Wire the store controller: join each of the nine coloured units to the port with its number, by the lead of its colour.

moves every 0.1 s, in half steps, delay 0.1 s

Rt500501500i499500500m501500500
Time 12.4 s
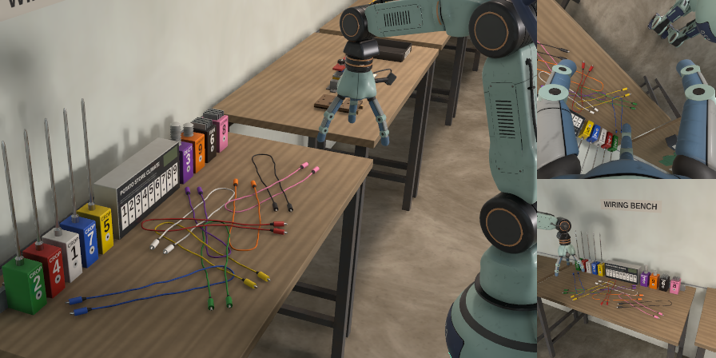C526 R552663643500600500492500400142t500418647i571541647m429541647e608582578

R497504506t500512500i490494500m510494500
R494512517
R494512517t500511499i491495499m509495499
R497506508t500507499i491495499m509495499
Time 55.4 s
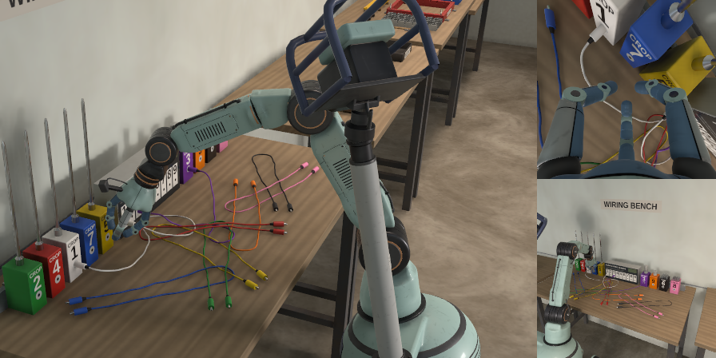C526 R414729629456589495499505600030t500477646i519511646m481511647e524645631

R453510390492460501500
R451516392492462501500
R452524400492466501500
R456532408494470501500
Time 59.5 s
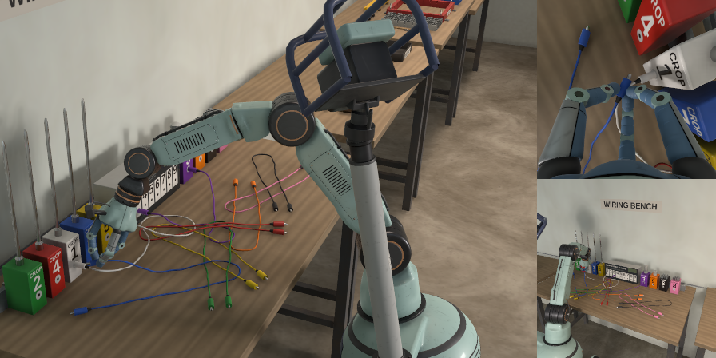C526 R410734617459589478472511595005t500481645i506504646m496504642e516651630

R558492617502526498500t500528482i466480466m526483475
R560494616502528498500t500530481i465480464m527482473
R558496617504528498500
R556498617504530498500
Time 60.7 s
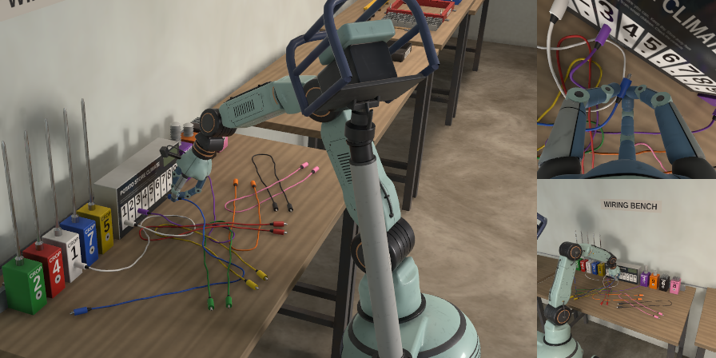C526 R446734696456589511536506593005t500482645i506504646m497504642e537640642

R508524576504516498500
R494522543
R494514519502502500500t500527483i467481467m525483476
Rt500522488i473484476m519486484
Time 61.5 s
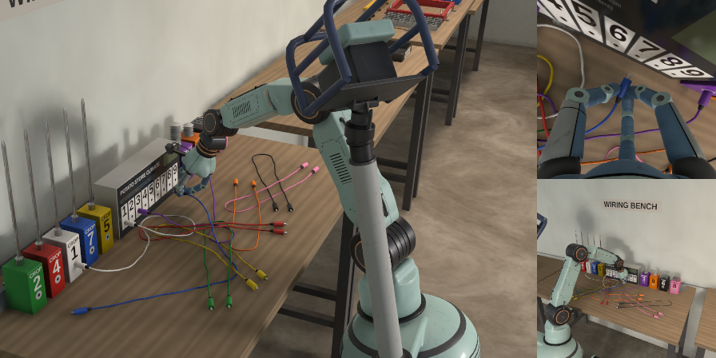C526 R447739711458589517545504589005t500481645i506504646m496504642e532645649

R469504515506490497500
R471504513504492498500
R483502508
R488500505
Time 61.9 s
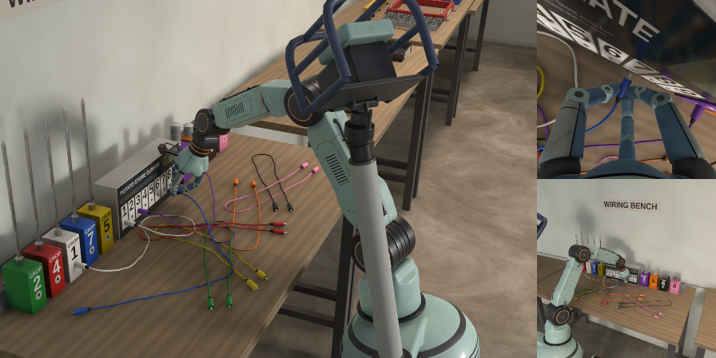C526 R442740713458589517540501592005t500481645i506504646m496504642e529647651

R488500505
R486500505
R486500505
R486500505t500524486i471483473m522485481
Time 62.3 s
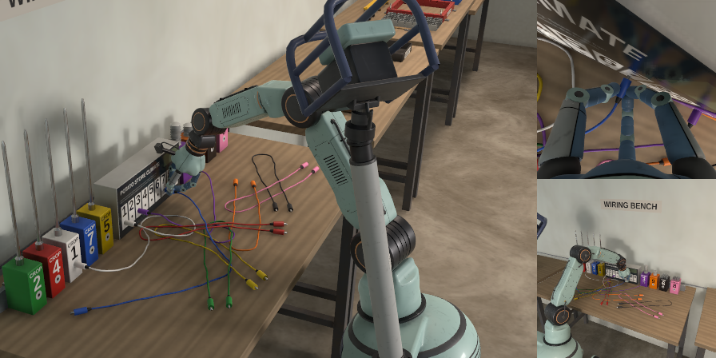C526 R439740714458589517540501592005t500481645i506504646m496504642e527649653

R483502508t500527484i468481469m525484477
R481502508t500530481i466480464m527482473
R483502508
R483502508
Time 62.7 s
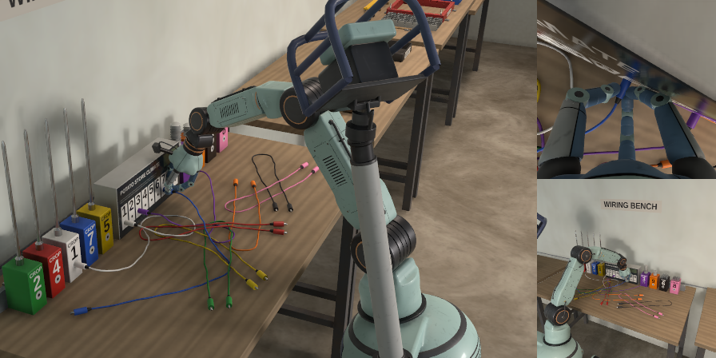C526 R438740715459589517540501592004t500481645i505504645m496504642e526650653

hold
hold
R492502503t500516492i481488485m516490488
R500502500t500499500i500499500m501500500
R504500500t500498500i502501500m498501500
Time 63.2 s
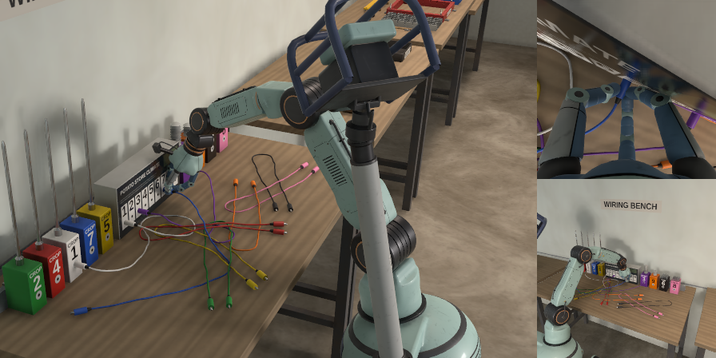C526 R438740715458589517540501592006t500480645i506504646m495505642e526649653

R504498498t500499500i500500499m499500500
R508486495t500499500i501501499m498500500
R517470492t500500499i499500499m499499500
R541462484499496494500t500496500i511506500m491504502
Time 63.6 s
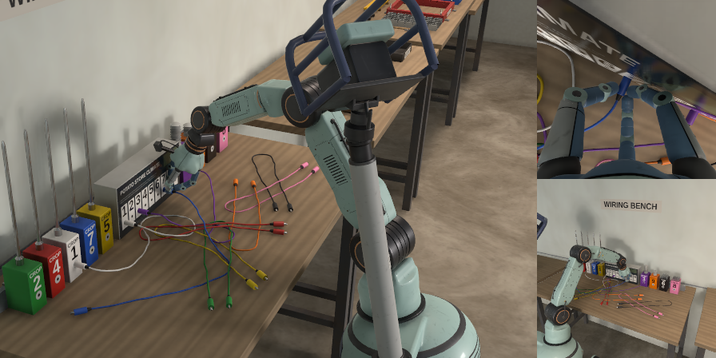C526 R440737714458589517540501592010t500478645i508505646m493505643e529647651

R564462473501492488500t500498501m490505503
R587468465500488478500t500500501i511506501m490505503
R600476460499482470500t500501501m493503502
R606486457496478462500
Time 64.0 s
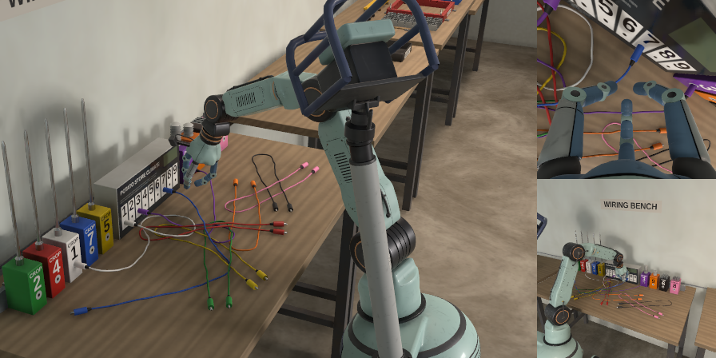C526 R455730708467593515533496594026t500477646i518511646m484510645e536642646

R608492457494476456500m497501501
R606498459491476455500
R608506457489476453500
R606512457487478449500
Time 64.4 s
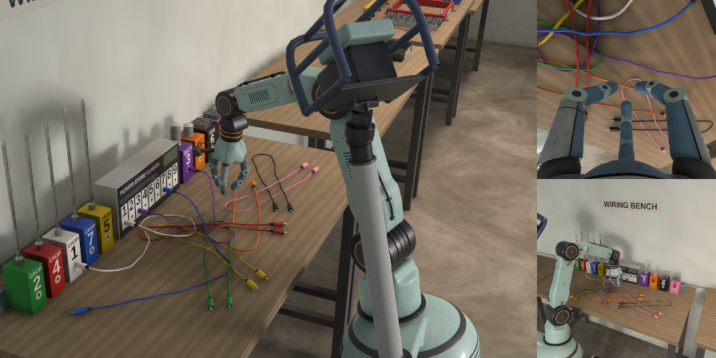C526 R479729698495600507514494599029t500477647i519512646m481511646e543638639

R606516457485478447500
R600526460481480448500
R589534465479484450500
R562536476482490462500
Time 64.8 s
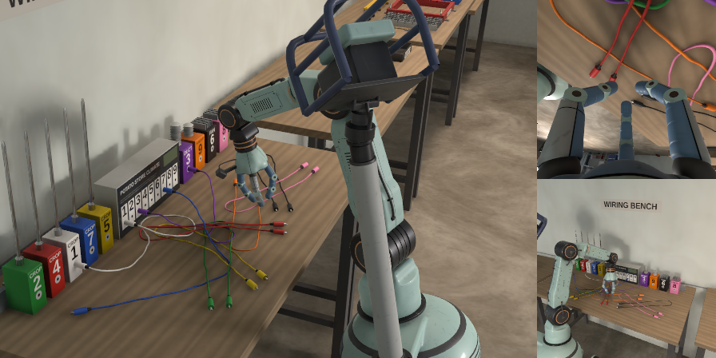C526 R506734688536593496496506600029t500477647i519512646m480511646e543638639

R533534487487496475500
R514522495493498487500
hold
R502500500
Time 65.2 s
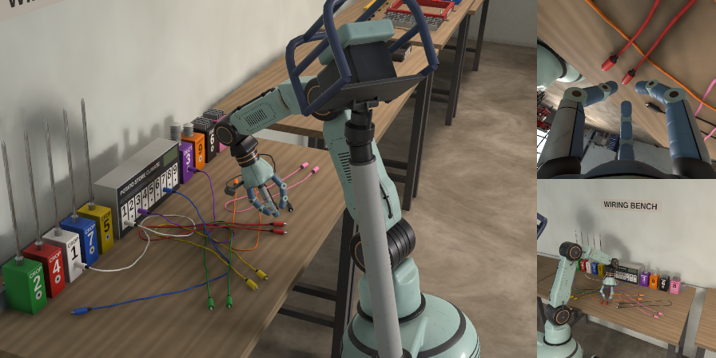C526 R510739686546588491495512599029t500477647i519512646m480511646e539640643

hold
R500502500
R502514500500498500500
R504524500500494500500
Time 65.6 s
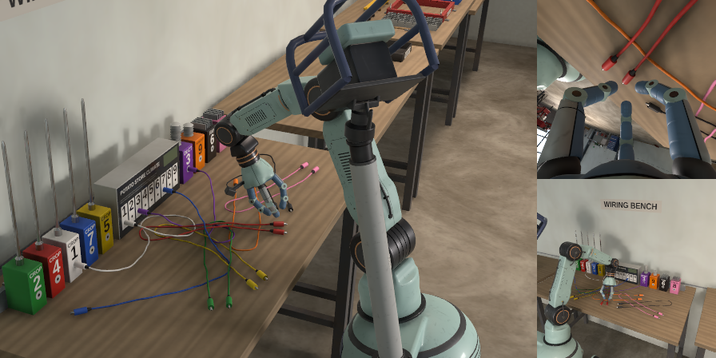C526 R510739686546588491494512599029t500477647i519512646m480511646e539640642

R502526502
R500524500
R500520500
R500516500t500505500i496497500m504498500
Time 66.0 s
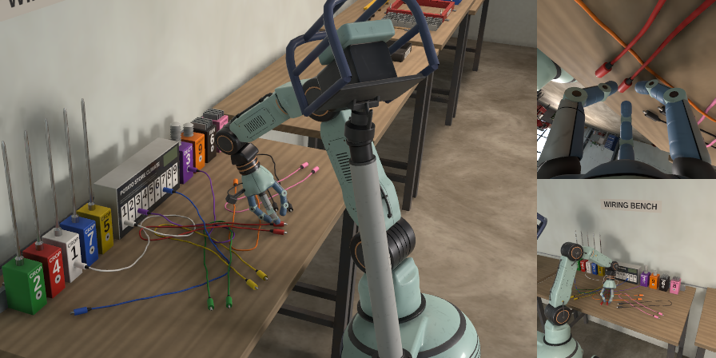C526 R511745686547588493492513599029t500477647i519512646m480511646e537641644

R500516500
R500516500t500505500i497498501m504498500
R502514500t500505500i499499502m504498500
R502514500t500499500i500499502m504498500
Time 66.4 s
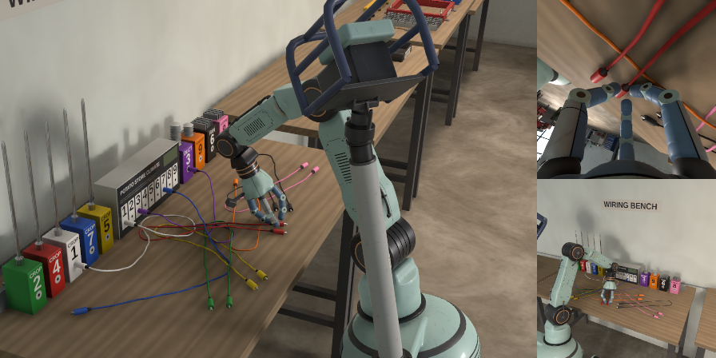C526 R511748687546588493492512599016t500482647i510507644m484509647e536642645

R502516500i505502503m504498500
R504518500t500500499m504498500
R504516500m504498500
R504518500t500501500m504498500
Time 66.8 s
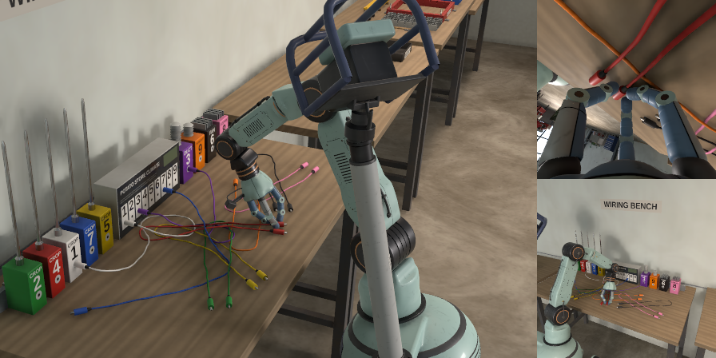C526 R510748686546588493492513599012t500479647i506505642m488507647e535642645

Rm504497500
R504518500m505497500
Rm505497500
Rt500503499i505501503m504498497
Rt500509497i499498500m511494493
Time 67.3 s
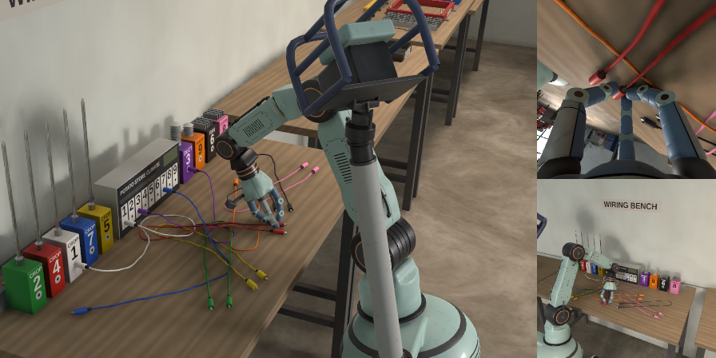C526 R510748687546588492492513599010t500479647i506505642m491505648e535642645

Rt500519490i487491491m523487482
Rt500529483i476485479m533481469
R502510502t500532480i473483474m535480464
R502500502i474483475
